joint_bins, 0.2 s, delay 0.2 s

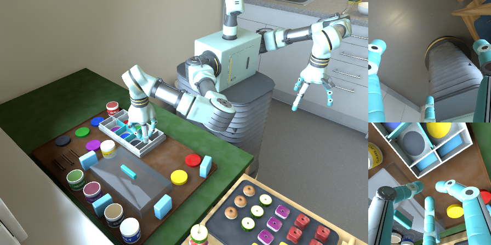R joints 94 27 64 117 21 141 -57, 153 -574 883, -1 -1 -100, 82 58 -1, 24, tips 0 -20 146, 17 10 146, -17 10 147. L joints 115 11 -89 88 -105 119 -51, 452 -12 946, 0 0 -100, 0 -100 0, 142, tips 0 82 147, 71 -41 147, -71 -41 147. Torso joints 159. Base. Camera 821 -921 1547, -60 48 -63, 64 77 -2

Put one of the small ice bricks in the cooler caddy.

129 126 132 97 138 128 124 68 128 127 128 130 129 128 127 129 128 128 128 128 128 128 128 128 255 128 128 128 128 128 128 128 128 128 128 128 128 128
